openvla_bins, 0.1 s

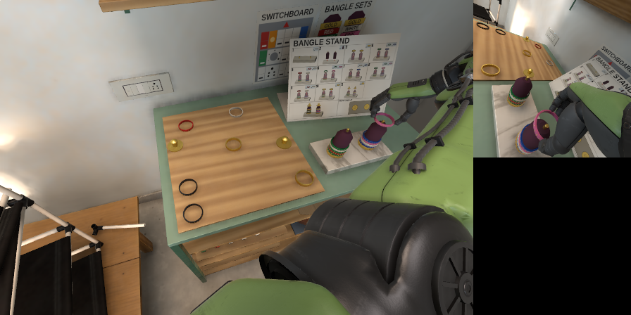R 474 -128 685, -1 60 80, -85 -43 31, 54, tips 15 12 124, 21 82 125, 4 81 125, -13 76 122. Base. Head -37 53. Camera 627, 0 -60 -80

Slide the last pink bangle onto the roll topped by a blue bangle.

127 129 129 127 129 129 105 128 128 128 128 128 128 128 128 128 128 128 128 128 128 128 128 128
